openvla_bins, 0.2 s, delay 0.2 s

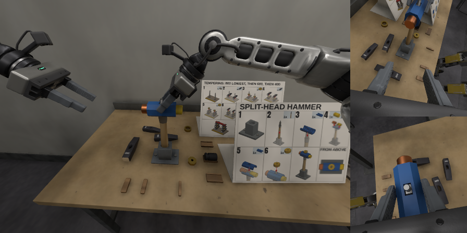R -41 -39 380, -63 61 47, 6 -57 82, 46. L -258 -43 336, 70 52 49, 15 57 -81, 55. Base. Head -12 35. Camera 460, 0 -82 -57

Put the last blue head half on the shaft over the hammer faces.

128 129 129 128 128 128 161 128 128 128 128 128 128 126 128 128 128 128 128
